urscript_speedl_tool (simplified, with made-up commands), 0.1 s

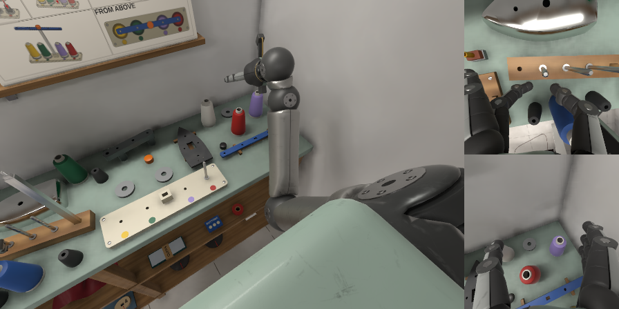R 60 378 638, -18 58 79, 97 -1 23, 126, tips 0 -75 145, 23 74 147, 0 74 147, -23 74 147. L -554 508 121, -8 97 25, 96 0 30, 28, tips 0 24 145, 23 -101 131, 0 -22 147, -23 -102 129. Base. Camera 588, 0 78 63, 100 0 0

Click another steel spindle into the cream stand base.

right: speedl(in_tool([0.000, 0.000, 0.000, 0.00, 0.00, 0.00]), a=5)
right: rq_move(0)
right: set_thumb([0.000, 0.000, 0.000])
right: set_index([0.000, 0.000, 0.000])
right: set_middle([0.000, 0.000, 0.000])
right: set_ring([0.000, 0.000, 0.000])
left: speedl(in_tool([0.049, 0.000, 0.075, 0.00, 0.00, 0.00]), a=5)
left: rq_move(208)
left: set_thumb([0.000, -0.031, 0.000])
left: set_index([0.000, 0.000, 0.000])
left: set_middle([0.000, 0.039, -0.010])
left: set_ring([0.000, 0.000, 0.000])
set_base([0.000, 0.000, 0.00])
